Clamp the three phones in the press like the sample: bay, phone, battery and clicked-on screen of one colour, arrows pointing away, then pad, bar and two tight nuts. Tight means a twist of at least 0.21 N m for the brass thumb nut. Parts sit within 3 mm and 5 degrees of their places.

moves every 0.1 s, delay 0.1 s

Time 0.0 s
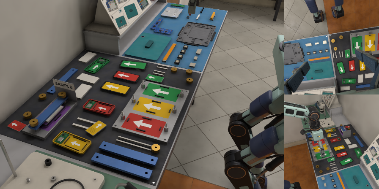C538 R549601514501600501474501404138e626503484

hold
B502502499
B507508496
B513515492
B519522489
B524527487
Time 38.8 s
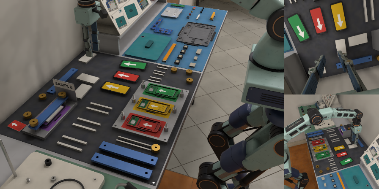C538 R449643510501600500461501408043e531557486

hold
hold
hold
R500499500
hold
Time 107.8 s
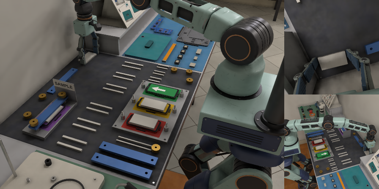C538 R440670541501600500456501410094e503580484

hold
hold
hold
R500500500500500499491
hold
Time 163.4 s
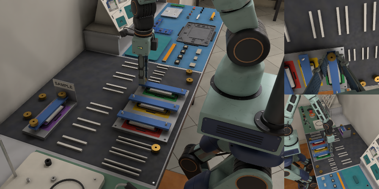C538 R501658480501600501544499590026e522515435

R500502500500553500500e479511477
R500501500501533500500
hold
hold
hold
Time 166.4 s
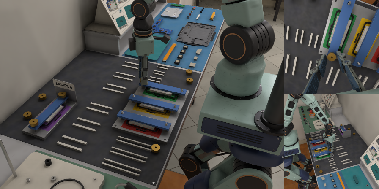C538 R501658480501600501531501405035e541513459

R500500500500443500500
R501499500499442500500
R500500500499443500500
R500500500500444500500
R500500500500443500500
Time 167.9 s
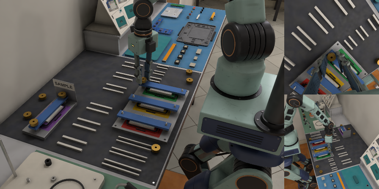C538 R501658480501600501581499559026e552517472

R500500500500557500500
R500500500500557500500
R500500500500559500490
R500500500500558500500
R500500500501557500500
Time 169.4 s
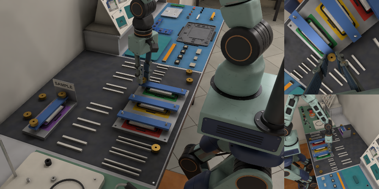C538 R501658480501600500420501441025e535513451

R500501501501559500500
R500501501501558500500
R500501501501558500500
R500501501501558500500
R500501501501558500500
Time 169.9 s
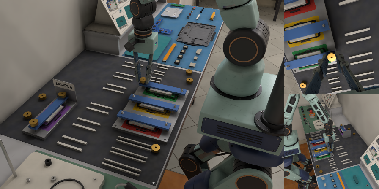C538 R501658480501600500416501554025e528513443

R500501501501559500500
R500501500501559500500
R500501500502558500500
R500501500502558500500e488504486
R500501500501559500500
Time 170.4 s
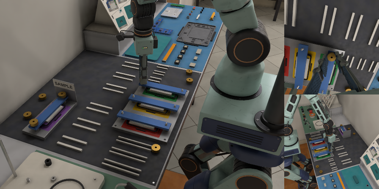C538 R501658480501600500498500600025e523515437

R500501500501558500500
R500501500501558500500
R500501500501554500500e481513476
R500501500501533500500
R500501500501513500500
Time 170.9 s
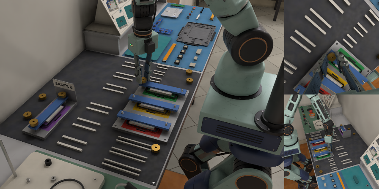C538 R501658480501600500590499543025e514520426

hold
hold
R500501500500495500514
R500501500500488500510
R500501500500470499500
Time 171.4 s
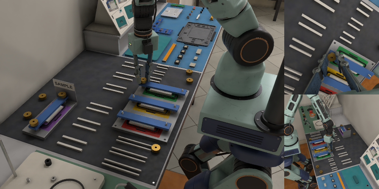C538 R501658480501600501591499541026e514520426

R500500500500452499500
R500500501500444500500
R500499500500443500500
R501499500500443499500
R500500500500442499500
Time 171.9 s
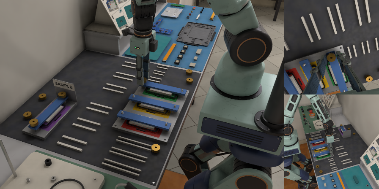C538 R501658480501600501531499595035e520516433

R500500500499443500500
R500500500499443500500
R500500500499444499500
R500500500500443499500
R500500500500442500500
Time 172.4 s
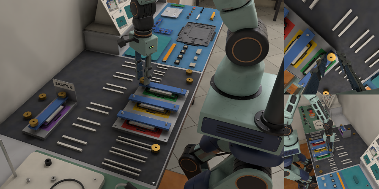C538 R501658480501600501431500572035e526514441

R500500500499443500500
R500500500499444500500
R500500500500443500500
R500499499500443500500
R500499500500443499500
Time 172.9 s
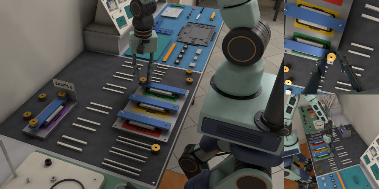C538 R501658480500600501407501463035e533513449

R500500500500444499500
R500501500499444500500
R501500500499443500500
R500500500500442500500
R500500499500443500500
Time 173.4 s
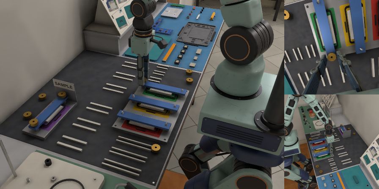C538 R501658480501600501478501402035e538513455

R500500500500443499500
R500500500500444500500
R500500500500443500500
R501500500500443500500
R500500500500443500500
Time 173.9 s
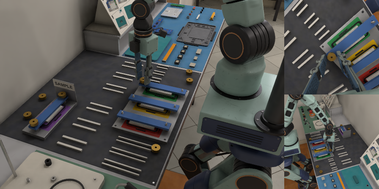C538 R501658480501600501576500435035e543514462

R500500500500444500500
R500500500500443500500
R500500500500443500500
R500500500500447500500
R500500500500467500500
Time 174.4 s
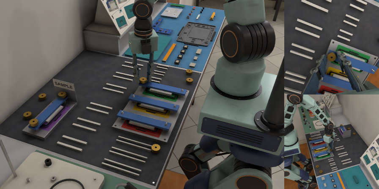C538 R501658480501600501589499546035e551517471

hold
R500500500
hold
R500500500500501500483
R500500500500504500500
R500500500500511500500
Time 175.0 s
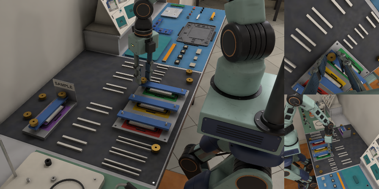C538 R501658480501600501580499560033e551517472

R500500500500529500500
R500500500500547500500
R500500500500555500500
R500500500500557500500
R500500500500558500500
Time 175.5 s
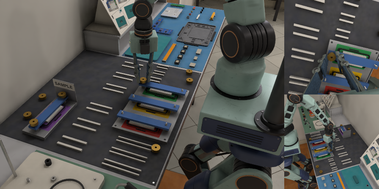C538 R501658480501600501600499491026e546514465

R500500500500557500500
R500500500500558500500
R500500500500557500500
R500500500500557500500
R500500500500556500500
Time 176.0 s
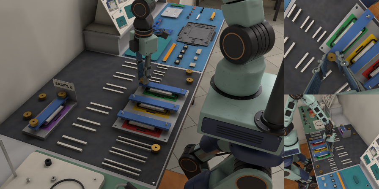C538 R501658480500600500548500412026e541513459

R500500500500558500500
R500500501500556500500
R500501501500556500500
R500501501500557500500
R499501501500558500500
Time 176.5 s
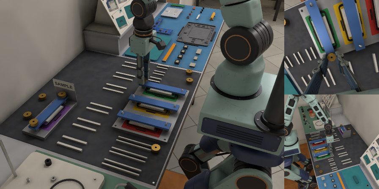C538 R501658480500600500438501422026e535512451

R500501501500558500500
R500501501501558500500
R500501500501558500500
R500501499500557500490
R500501499500557500500
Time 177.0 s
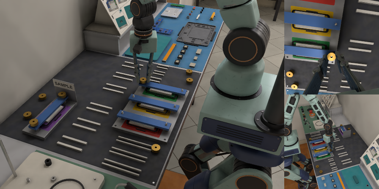C538 R501658480501600501402501520025e528513444

R499501500500557500500
R499501500500557501500
R499501500501557501500e490503488
R499501500501557500500
R499501500501557500500
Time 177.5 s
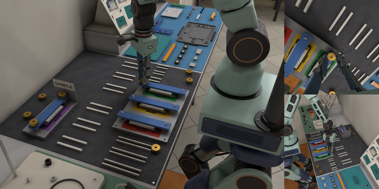C538 R502658480501600500472500596025e523515437

R498501500501552500500
R498501501501533500500
hold
hold
hold
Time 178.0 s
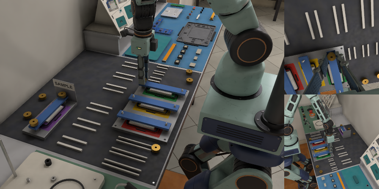C538 R501658479501600500531499595025e519517432

R499500501501501501514
R500500500501501501512
hold
hold
hold
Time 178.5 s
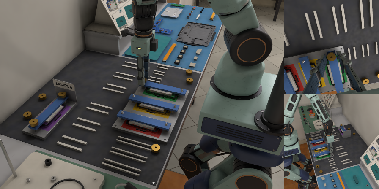C538 R501658479500600501532499595037e520516432

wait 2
R498485500500495500500
R494470498499488500504
R479465491499475500500
R463469485500464500500
R451479481500459499500
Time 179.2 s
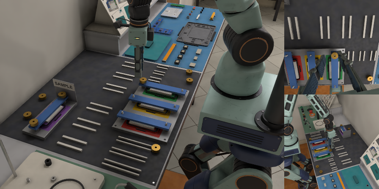C538 R493645476500600501498499600041e528511427

R445488478500457500500
R444496478499458500500
R444498478499458500500
R444500478499459501500
R443500477500458501500
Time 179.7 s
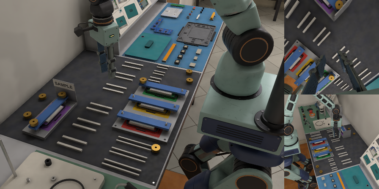C538 R466642466501600500433500574041e521515425

R444500477500458501500
R444500477499458501500
R445500479499459501500
R445500479499459502500
R444501477499458502500
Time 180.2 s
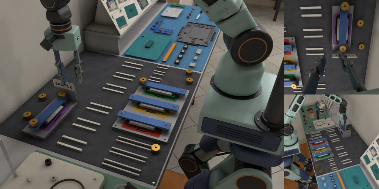C538 R432641452501600500400501495041e504529427

R446503479500460501500
R446508479500459501500
R446515479499458501500
R454529483499458502500
R465539487500460502500
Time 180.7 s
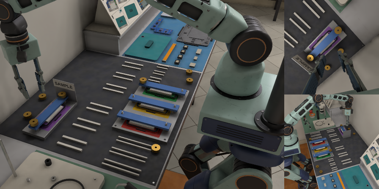C538 R404649441502600500433501426041e487555430

R479538493500468502500
R490532497500476502500
R497518500500488502500
hold
hold
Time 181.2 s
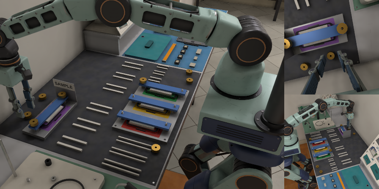C538 R399662439501600500464500407041e482569431

hold
R499506503501500500500
R498513505
R498515504
R499512502
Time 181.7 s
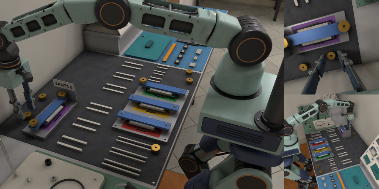C538 R398665441501600501464501407041e482571431

R500506500
hold
hold
R500500500
R500500500500500500478
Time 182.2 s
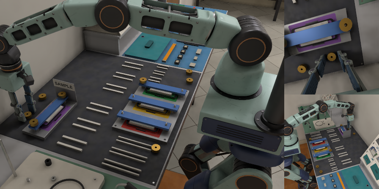C538 R398667441500600501464501407041e481573432

hold
R500500500
hold
hold
hold
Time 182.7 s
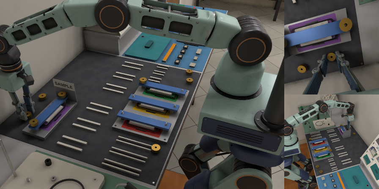C538 R398667441500600501464501407027e481573432

hold
R500500500500500500490
hold
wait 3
R500486500500493500500
R502472499501483500500
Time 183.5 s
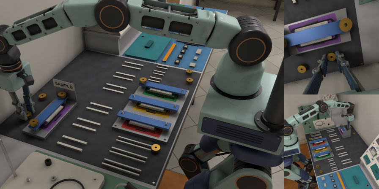C538 R398667441501600501465501406027e482571432

R511461499501467500500
R522461498500452500500
R534468498500446499500
R543479497500445499500
R548490496500445499500
